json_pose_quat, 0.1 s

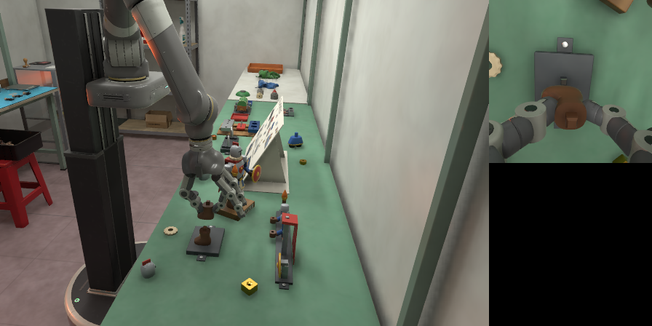R 434 -356 912, 9 2 -100, 99 7 9, 18, tips 0 -23 174, 30 95 176, 0 19 177, -30 95 176. Camera 639 -1185 1425, -12 91 -41, 99 14 3
{"arm": {"position": [0.434, -0.356, 0.912], "rotation": [0.027, 0.680, 0.731, 0.036], "gripper": 0.018, "thumb": [0.000, -0.023, 0.174], "index": [0.030, 0.095, 0.176], "middle": [0.000, 0.019, 0.177], "ring": [-0.030, 0.095, 0.176]}}

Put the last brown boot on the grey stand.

{"arm": {"position": [0.432, -0.357, 0.885], "rotation": [0.029, 0.684, 0.728, 0.032], "gripper": 0.004, "thumb": [0.000, 0.011, 0.157], "index": [0.030, 0.094, 0.177], "middle": [0.000, -0.033, 0.143], "ring": [-0.030, 0.094, 0.177]}}
